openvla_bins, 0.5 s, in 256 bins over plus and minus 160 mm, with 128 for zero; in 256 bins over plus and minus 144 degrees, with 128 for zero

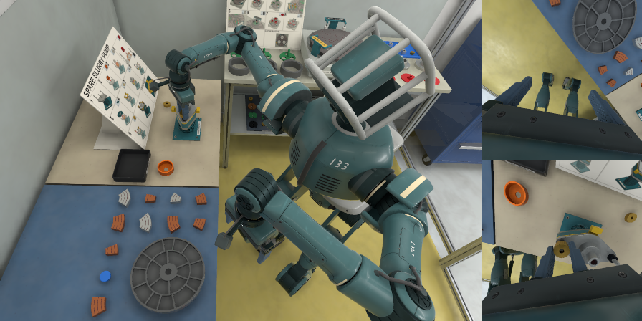R -208 -174 1054, -8 61 79, -53 -70 49, 28. L 11 180 677, -8 61 79, -61 -66 45, 110. Base. Camera 889, 8 -61 -79

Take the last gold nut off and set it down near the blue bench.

138 135 106 128 128 128 0 128 128 128 128 128 128 255 128 128 128
